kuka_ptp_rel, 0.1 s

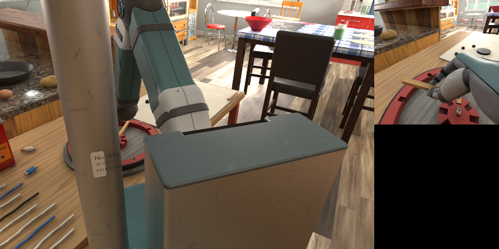R joints -9 37 121 -34 57, 640 131 94, 39 57 -72, 84 -54 3, 1, tips 15 33 124, 18 54 126, 7 45 63. Torso joints 635. Base. Camera -325 177 617, 80 -34 -49, -36 -93 5

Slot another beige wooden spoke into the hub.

PTP_REL {A1 -0.28, A2 1.19, A3 -0.39, A4 -1.32, A5 0.10}
GRIP(0.0)
